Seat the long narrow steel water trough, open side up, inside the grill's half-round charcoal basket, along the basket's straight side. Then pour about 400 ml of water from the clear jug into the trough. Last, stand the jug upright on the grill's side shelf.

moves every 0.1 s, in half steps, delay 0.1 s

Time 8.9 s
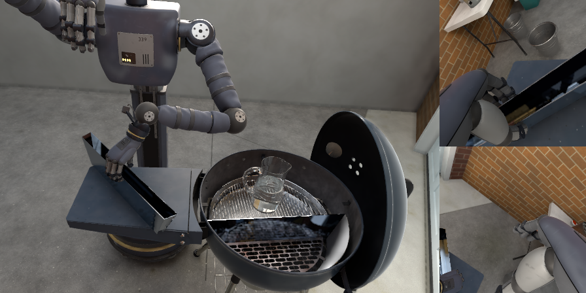C537 R433558422500600500505500400096t515488623i521606624m504606625r487607622l472604602e354532458 L433671432500600500570500571033t515478624i521430625m504430625r487430622l472430609e525638475

Lt505454479i499525491m500514495
hold
Ll501504499
Lm501514495
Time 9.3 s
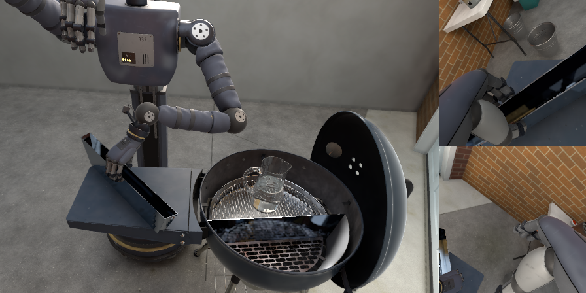C537 R433558422500600500505500400096t515488623i521606624m504606625r487607622l472604602e354532458 L433671432500600500571500571032t516477624i520430625m503430625r487430622l472431609e525638475

hold
L502490500e503492494
L504474499e506486489
L512454498500496502500
L529438496500492502500
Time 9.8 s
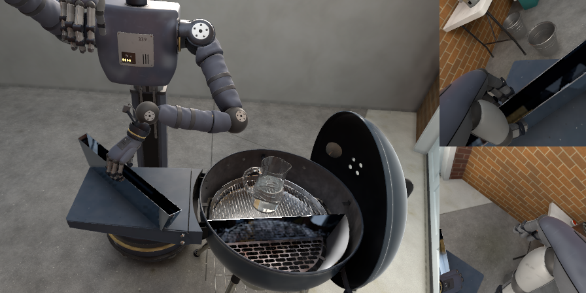C537 R433558422500600500505500400096t515488623i521606624m504606625r487607622l472604602e354532458 L434668432500600500570500571031t519477624i520430625m504431625r487432621l472433609e527636474

L553438495500490500500t500455479i500527491r501506499
L578460490500486500500
L596484488500482500500
L604494489500480498500
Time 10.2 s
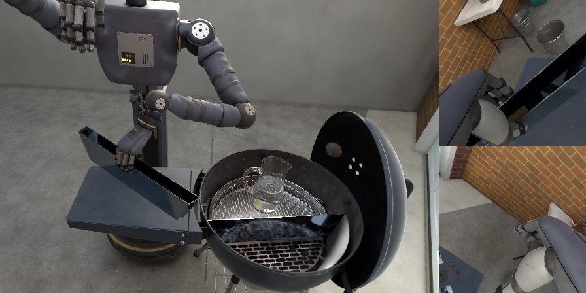C537 R433558422500600500505500400096t515488623i521606624m504606625r487607622l472604602e354532458 L448659430500600501563500578031t518476624i519429625m503431625r487432622l472433609e539630479

L605494487500480498500
L603494487500480500500
L603494487500480500500t499455479r501507498e561456556
L602496489500482498500e557452554
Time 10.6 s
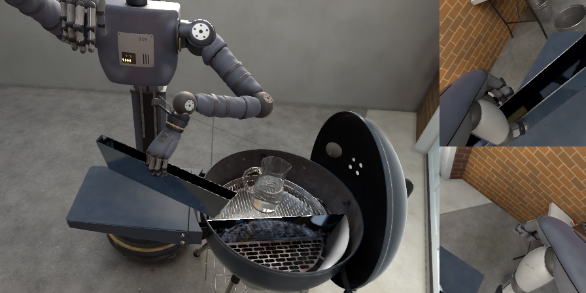C537 R433558422500600500505500400096t515488623i521606624m504606625r487607622l472604602e354531458 L472658427500600501550499587031t518476624i519429625m503431625r487432622l472433609e553622492

L603496487500482498500e550452553
L603494487500480498500e544452552
L603492487500480498500
L602496489500480498500
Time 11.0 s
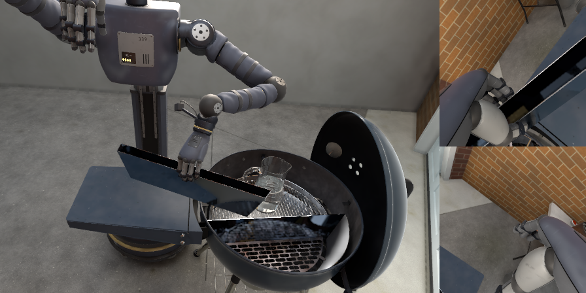C537 R433558422500600500505500400096t515488623i521606624m504606625r487607622l472604602e354532458 L495658425500600501537499593031t517477624i519430625m503431625r487432622l472433609e563612504

L603494487500480500500t499455479l500501500
L603494487500480500500
L603494487500480498500
L602496489500482498500
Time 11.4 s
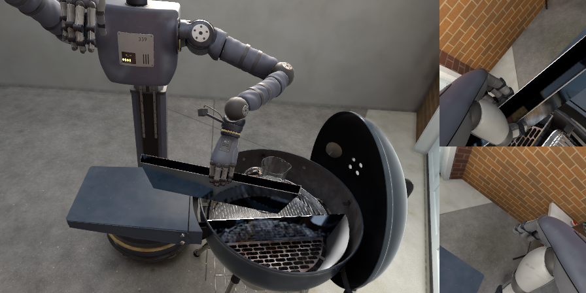C537 R433558422500600500505500400096t515488623i521606624m504606625r487607622l472604602e354532458 L518659422500600502522498597032t517477624i519430625m503431625r487432622l472433609e568602513

L603494487500482498500
L603492487500480498500t498455479i502527490l500502500
L602494489500480498500
L602494489500480498500
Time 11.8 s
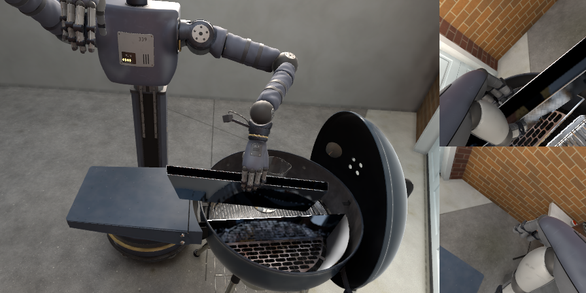C537 R433558422500600500505500400096t515488623i521606624m504606625r487607622l472604602e354532458 L541659419500600503508497600032t516477624i521430625m504431625r487432622l472432609e570596517

L602494489500480498500i498525491
L603492487498480498500
L592504490500482498500
L576526492500486498500
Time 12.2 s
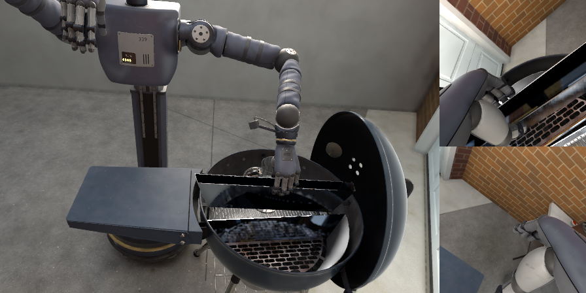C537 R433558422500600500505500400096t515488623i521606624m504606625r487607622l472604602e354532458 L564659417500600503492497600032t515477624i520430625m504430625r487431622l472432609e570595518

L551548493500490500500
L525562497
L504562501
L496550501
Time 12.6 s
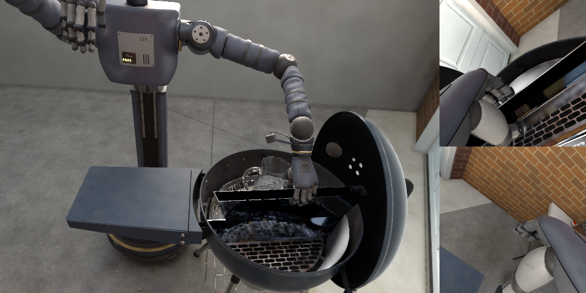C537 R434558422500600500505500400096t515488623i521606624m504606625r487607622l472604602e354532458 L574672416499600504486496599032t515477624i520430625m504430625r487431622l472432609e568602515

L496528501498500498500
L497510504
L500496502
hold
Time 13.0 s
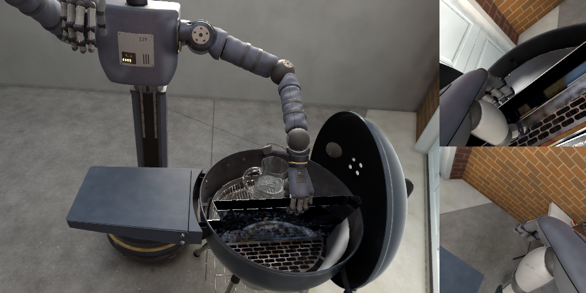C537 R433558422500600500505500400096t515488623i521606624m504606625r487607622l472604602e354532458 L574678416500600503486497599032t515477624i520430625m504430625r487431622l471432609e567604514

hold
hold
hold
L496490501
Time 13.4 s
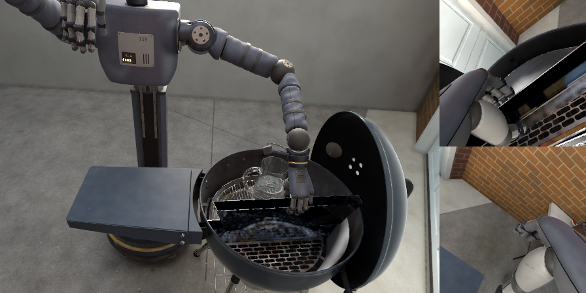C537 R433558422500600500505500400096t515488623i521606624m504606625r487607622l472604602e354532458 L574678416500600503486497599032t515477624i520430625m504430625r487431622l471432609e567604514

hold
L498490502
hold
hold
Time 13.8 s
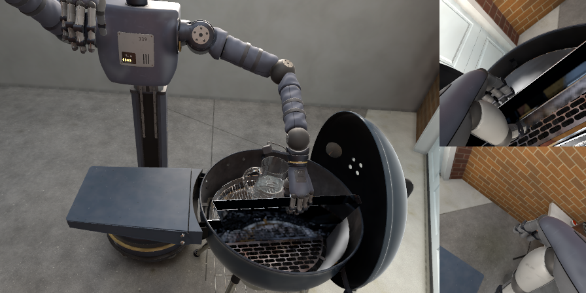C537 R433558422500600500505500400096t515488623i521606624m504606625r487607622l472604602e354532458 L574678416500600503486497599032t515477624i520430625m504430625r487431622l471432609e568604514

L500508500501504496500e499502492
L500526500503506494500e495510489
L498540502503504496500e493518489
L497544504
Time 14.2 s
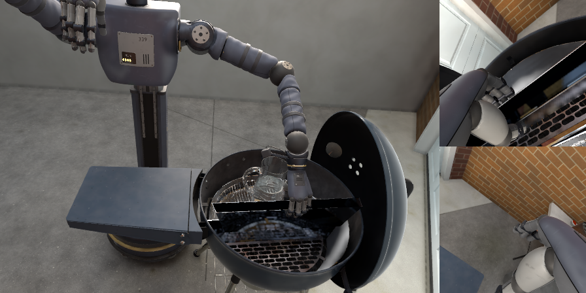C537 R433558422500600500505500400096t515488623i521606624m504606625r487607622l472604602e354532458 L574684416502600504489496599032t515477624i520430625m504430625r487431622l471432609e567606512

L499546504500502498500
L499546504
L497546504
L497544504
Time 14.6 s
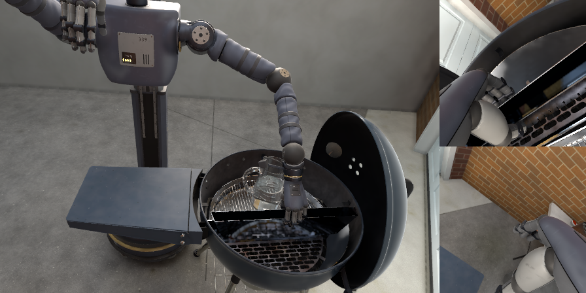C537 R434558422500600500505500400096t515488623i521606624m504606625r487607622l472604602e354532458 L574696416503600505490496599032t515477624i520430625m504430625r487431622l471432609e564613510

L497536504502500500500
L499526504
L499520504
L497516504498498498500
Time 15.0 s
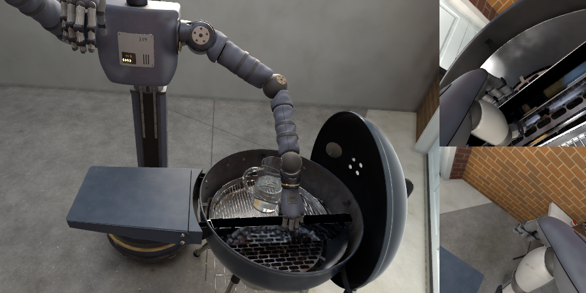C537 R434558422500600500505500400096t515488623i521606624m504606625r487607622l472604602e354532458 L574704417502600506490495599032t515477624i520430625m504430625r487431622l471432609e562617508

L498512502
L500510502
hold
L498496502
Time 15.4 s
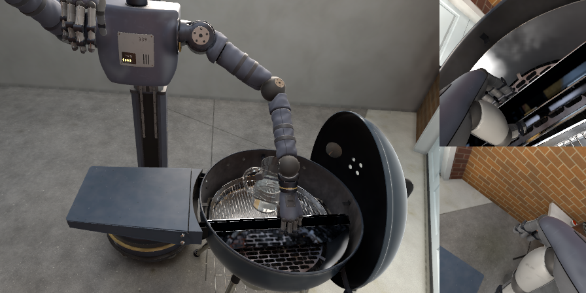C537 R434558422500600500505500400096t515488623i521606624m504606625r487607622l472604602e354532458 L574708417503600505489495599032t515477624i520430625m504430625r487431622l471432609e561619508

hold
Lr501509497l502504500
hold
L500496500
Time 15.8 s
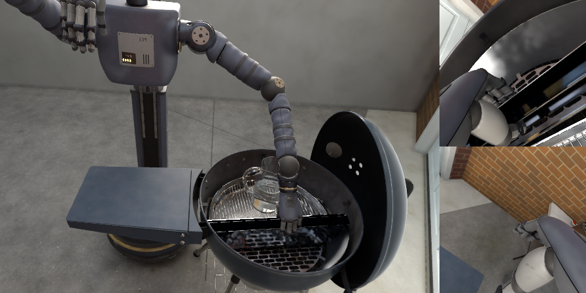C537 R433558422500600500505500400096t515488623i521606624m504606625r487607622l472604602e354532458 L574708418503600505489495599032t515477624i520430625m504430625r487431622l472432610e561619508

L500498500
L498498502
L498498502
L500498502
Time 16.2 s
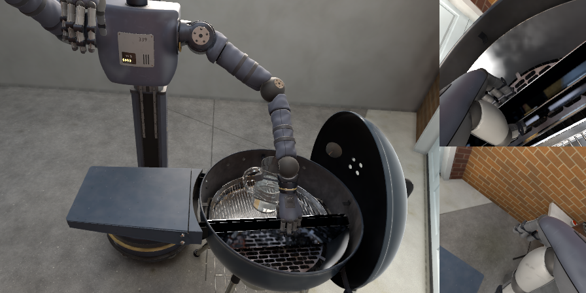C537 R434558422500600500505500400096t515488623i521606624m504606625r487607622l472604602e354532458 L574709418503600505489495599032t515477624i520430625m504431625r487431622l472432610e560620508

hold
hold
hold
L498498500t498475493i501513497m501507498r500504499l500502500
Lt501500500i500501500m500501500r500501500l500500501
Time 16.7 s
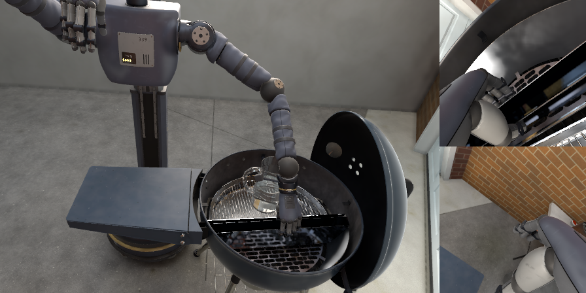C537 R434558422500600500505500400096t515488623i521606624m504606625r487607622l472604602e354532458 L574709418503600505489495599032t515477624i520430625m504430625r487431622l472432610e560620508

Lt500501500i500498500m500499500r500499500l500498500
Lt500502500i499497500m500497500r500497500l500497500
L500494502t499501499i500496500m500496500r500495500l500496499
Lt500505499i500493500m500493500r500493500l500491499
